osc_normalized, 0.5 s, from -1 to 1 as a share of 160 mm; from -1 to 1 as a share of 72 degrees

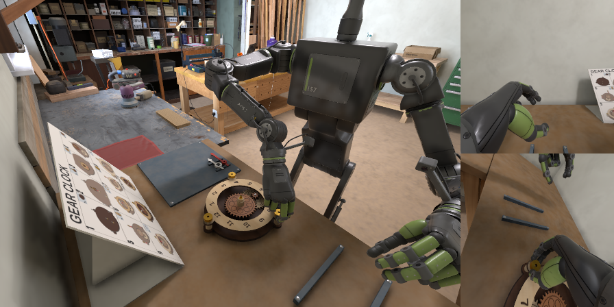R 484 86 907, -1 0 -100, 65 76 -1, 17, tips 15 30 124, 24 61 125, 6 63 125, -10 43 56, -22 41 51. L 566 308 1029, 60 -56 -58, -78 -24 -58, 50, tips 15 -15 124, 23 -79 126, 6 -79 125, -10 -41 66, -21 -39 59. Base. Camera 886 252 1362, -63 -55 -54, -67 75 2

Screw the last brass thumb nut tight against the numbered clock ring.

[0.001, 0.000, -0.001, 0.002, -0.006, -0.057, 0.97, 0.014, 0.035, -0.019, -0.004, -0.020, -0.006, -0.004, -0.022, -0.011, 0.000, 0.000, 0.000, 0.000, 0.000, 0.000, 0.000, 0.000, 0.000, 0.000, 0.000, 0.000, -0.04, 0.000, 0.000, 0.000, 0.000, 0.000, 0.000, 0.000, 0.000, 0.000, 0.000, 0.000, 0.000, 0.000, 0.000, 0.000, 0.000, 0.000, 0.000]
